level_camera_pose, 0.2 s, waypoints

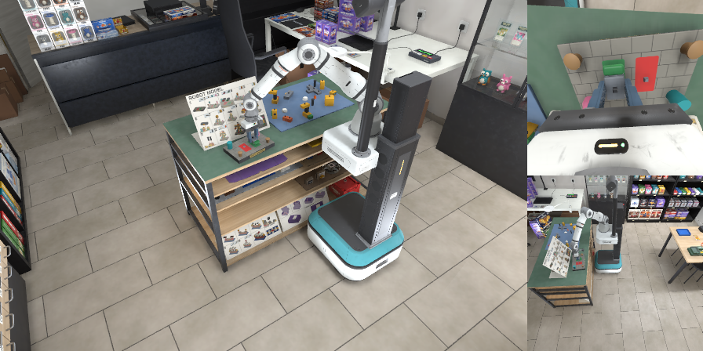R -100 1067 1544, 0 100 0, -78 0 -62, 33. Base. Camera 1120, -3 65 76, 100 4 0
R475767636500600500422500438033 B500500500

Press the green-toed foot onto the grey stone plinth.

R475769636500600500422500438001
